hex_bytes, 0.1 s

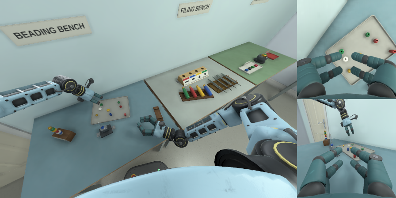R -42 519 229, -93 0 37, 37 1 93, 18, tips 19 -17 132, 19 17 131, -19 17 131, -19 -17 131. L -336 516 393, 16 93 33, 90 -1 -43, 18, tips 19 17 109, 19 -17 109, -19 -16 109, -19 17 109. Base. Camera 616, 0 79 61, 100 0 0

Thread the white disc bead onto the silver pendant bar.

800800800800800800D438008008008008008008008008008008008007C28018917FE802812D7F800800800800800800800800800800800800800800800
